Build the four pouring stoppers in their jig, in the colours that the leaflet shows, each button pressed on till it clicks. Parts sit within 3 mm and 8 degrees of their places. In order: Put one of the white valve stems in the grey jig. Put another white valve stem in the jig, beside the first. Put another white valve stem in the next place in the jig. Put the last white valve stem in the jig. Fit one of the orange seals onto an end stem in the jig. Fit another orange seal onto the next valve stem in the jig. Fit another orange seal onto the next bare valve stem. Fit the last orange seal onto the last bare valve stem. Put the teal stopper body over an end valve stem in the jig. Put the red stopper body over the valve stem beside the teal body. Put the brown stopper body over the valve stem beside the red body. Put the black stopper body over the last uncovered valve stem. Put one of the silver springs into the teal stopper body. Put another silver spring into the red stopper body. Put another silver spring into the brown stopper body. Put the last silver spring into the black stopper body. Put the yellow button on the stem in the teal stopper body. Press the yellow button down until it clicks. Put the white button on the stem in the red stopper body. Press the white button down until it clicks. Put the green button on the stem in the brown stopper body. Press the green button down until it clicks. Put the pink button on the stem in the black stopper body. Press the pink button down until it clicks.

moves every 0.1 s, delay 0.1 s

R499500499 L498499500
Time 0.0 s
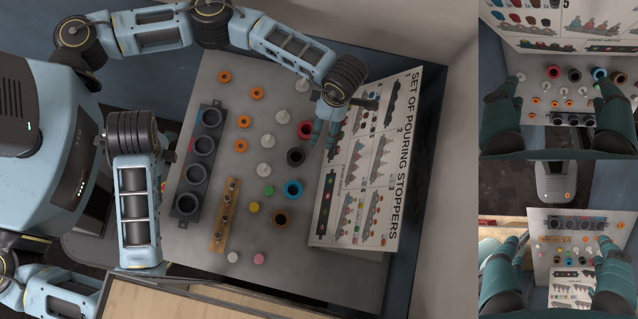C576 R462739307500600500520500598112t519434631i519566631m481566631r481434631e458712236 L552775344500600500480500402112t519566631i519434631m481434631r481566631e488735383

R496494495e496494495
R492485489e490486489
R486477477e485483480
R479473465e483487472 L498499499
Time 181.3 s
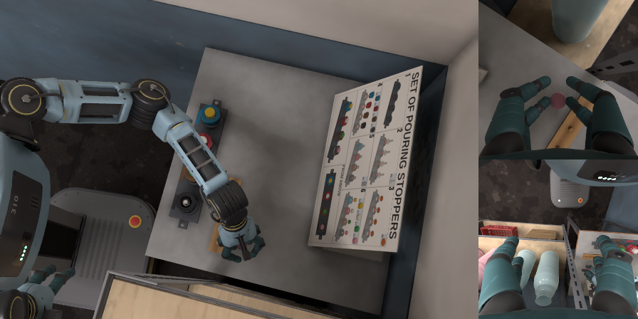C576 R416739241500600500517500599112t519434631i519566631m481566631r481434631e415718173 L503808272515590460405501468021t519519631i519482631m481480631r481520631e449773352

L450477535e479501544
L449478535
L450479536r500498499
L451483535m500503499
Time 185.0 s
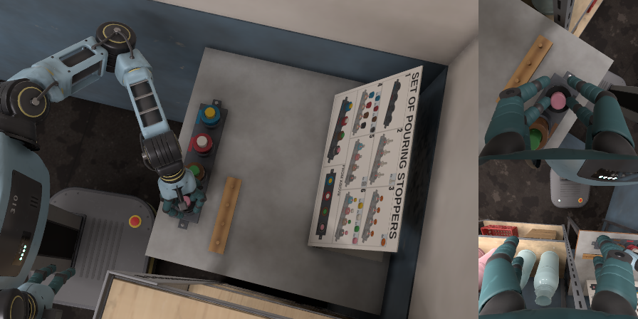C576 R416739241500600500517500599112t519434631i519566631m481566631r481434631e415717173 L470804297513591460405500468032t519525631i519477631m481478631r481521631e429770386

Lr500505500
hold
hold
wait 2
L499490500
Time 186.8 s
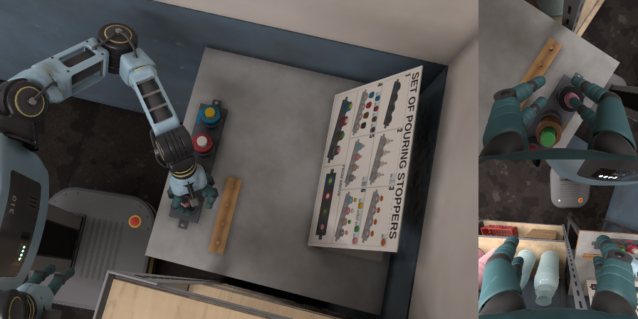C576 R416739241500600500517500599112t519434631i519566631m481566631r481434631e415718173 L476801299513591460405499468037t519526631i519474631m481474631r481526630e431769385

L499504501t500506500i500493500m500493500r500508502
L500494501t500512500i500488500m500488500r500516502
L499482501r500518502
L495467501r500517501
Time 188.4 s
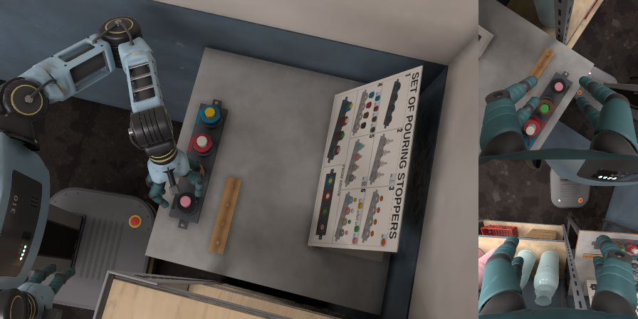C576 R416739241500600500517500599112t519434631i519566631m481566631r481434631e415718173 L469775301513591460405500468060t519538631i519462631m481462631r481538631e436762385

hold
hold
hold
hold
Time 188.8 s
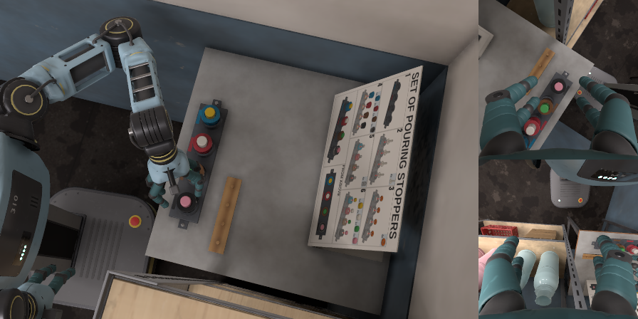C576 R416739241500600500517500599112t519434631i519566631m481566631r481434631e415718173 L469775301513591460405500468060t519538631i519462631m481462631r481538631e436762385

done
